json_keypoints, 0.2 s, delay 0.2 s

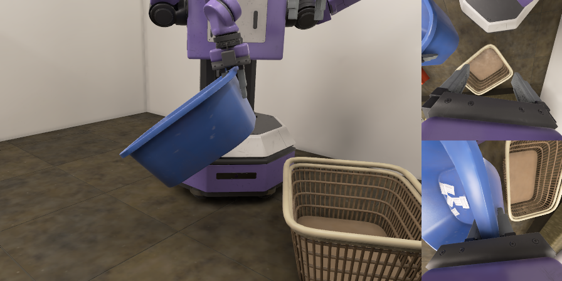R 469 -40 441, 4 20 -98, 22 95 21, 27. L 297 181 644, 0 0 -100, -46 89 0, 94. Camera 1405 -172 610, -95 7 -30, 7 100 2
{"right": {"points": [464.0, -64.0, 558.7, 464.1, -62.2, 436.4, 474.2, -17.0, 446.2]}, "left": {"points": [297.3, 180.9, 763.9, 271.0, 231.4, 643.9, 323.3, 130.1, 643.9]}}

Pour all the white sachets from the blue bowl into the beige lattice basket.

{"right": {"points": [485.5, 27.0, 602.3, 488.5, 57.9, 486.0, 490.5, 76.8, 492.8]}, "left": {"points": [296.8, 181.0, 764.4, 270.6, 231.5, 644.3, 322.9, 130.2, 644.4]}}
